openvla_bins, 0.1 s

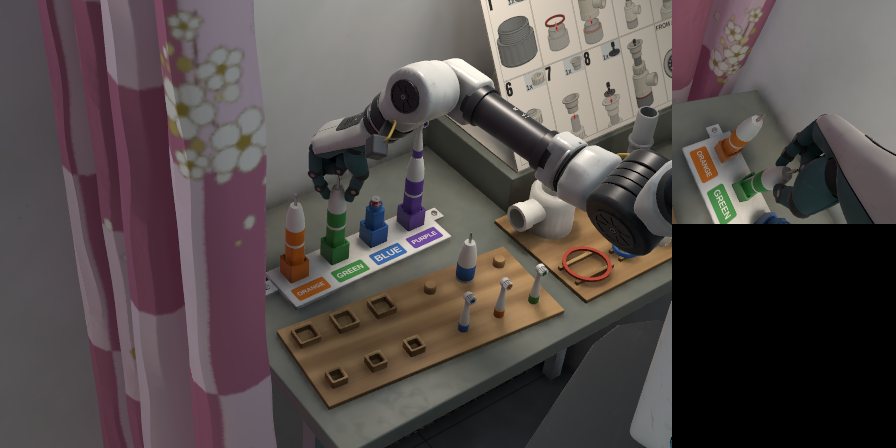R -1 -43 1569, -4 75 66, -91 -29 28, 7, tips 8 30 123, 17 59 125, 7 45 63, -10 43 56, -22 42 51. Base. Camera 1930, 4 -75 -66

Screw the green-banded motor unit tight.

128 128 128 128 128 128 0 121 117 132 127 137 132 128 128 128 128 128 128 128 128 128 128 128 128
